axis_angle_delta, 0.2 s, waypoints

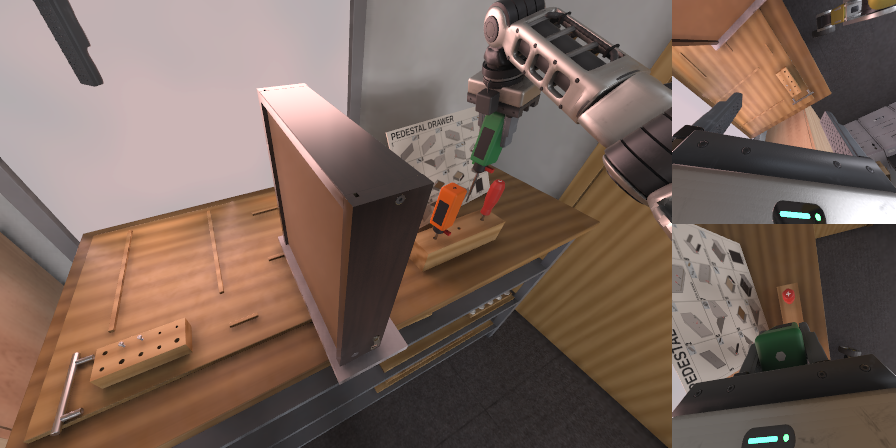R 616 -394 321, 14 -35 -93, -93 -38 0, 42. L 360 220 490, 2 3 -100, -88 48 0, 110. Base. Camera 124 -9 539, 75 -8 -66, -10 -99 0

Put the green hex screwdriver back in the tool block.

right gripper: 3.2
left position: 0.0 0.0 0.0
base: 0.0 0.0 0.0
